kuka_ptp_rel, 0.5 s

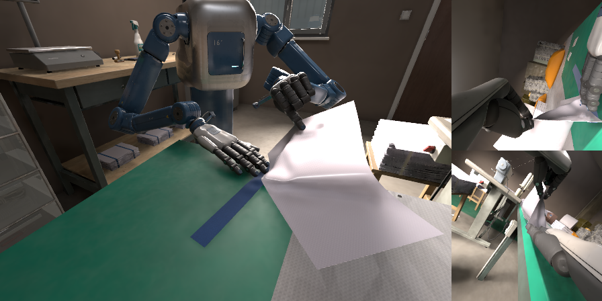R joints 5 35 -26 126 25 -53 13, 621 -124 633, 30 19 -94, 80 48 35, 42, tips 79 147 106, 38 203 138, 6 218 144, -25 205 139, -57 175 121. L joints 41 35 -62 126 -21 -62 33, 739 34 842, 84 11 -54, -48 62 -62, 0, tips 19 -56 177, 24 -72 178, 9 -64 89, -14 -61 80, -31 -59 72. Torso joints 188. Camera 1182 -333 1062, -83 27 -49, 31 95 0

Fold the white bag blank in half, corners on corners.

R: GRIP(27.2)
R: SET_index({index_x 1.1, index_y 0.8, index_z -0.9})
L: PTP_REL {A1 0.48, A2 0.81, A3 0.65, A4 1.04, A5 1.37, A6 -0.39, A7 -0.51}
